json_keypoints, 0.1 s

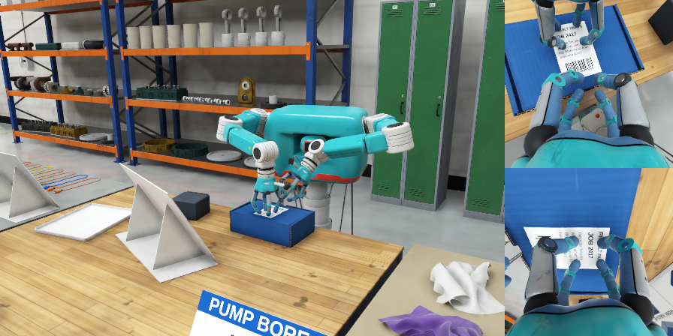R 539 -32 891, -1 1 -100, 52 -86 -1, 40, tips 0 -28 123, 25 0 122, 0 26 122, -28 0 123. L 431 -2 917, 53 -46 -71, 9 -80 59, 25, tips 0 19 123, 19 0 123, 0 -20 123, -22 0 124. Base. Camera 1910 522 1454, -88 -39 -26, -40 92 -2
{"right": {"points": [540.3, -33.8, 1011.2, 523.7, -6.7, 891.6, 554.9, -58.3, 890.8], "thumb": [0.0, -28.0, 123.2], "index": [25.3, 0.0, 122.4], "middle": [0.0, 25.7, 122.3], "ring": [-28.1, 0.0, 123.2]}, "left": {"points": [367.0, 52.5, 1001.9, 433.1, -20.4, 929.7, 429.0, 15.6, 903.4], "thumb": [0.0, 18.5, 123.2], "index": [18.5, 0.0, 123.0], "middle": [0.0, -19.6, 122.7], "ring": [-22.2, 0.0, 123.6]}, "base": [0.0, 0.0, 0.000]}

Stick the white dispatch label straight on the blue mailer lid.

{"right": {"points": [542.7, -36.1, 999.3, 521.9, -4.4, 880.2, 558.1, -64.4, 878.5], "thumb": [0.0, -28.8, 123.5], "index": [33.3, 0.0, 125.5], "middle": [0.0, 35.6, 126.4], "ring": [-27.8, 0.0, 123.5]}, "left": {"points": [369.0, 52.1, 1001.1, 434.8, -20.7, 928.6, 430.6, 15.2, 902.4], "thumb": [0.0, 18.1, 123.2], "index": [18.9, 0.0, 123.1], "middle": [0.0, -19.4, 122.7], "ring": [-19.2, 0.0, 122.8]}, "base": [0.0, 0.0, -0.001]}
